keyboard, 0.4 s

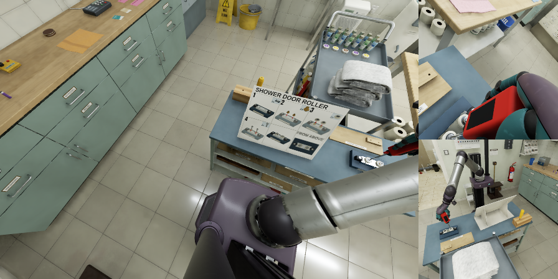R 825 600 257, 1 100 1, 99 -1 -11, 36, tips 10 22 124, 22 72 125, 5 74 126, -12 72 122, -28 69 110. Base. Camera 1581, 0 90 44, 100 0 0

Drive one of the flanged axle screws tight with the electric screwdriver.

> d3 r9 w2 i1 q1 l1 x15 thumb 3 0 0 middle 0 -1 -1
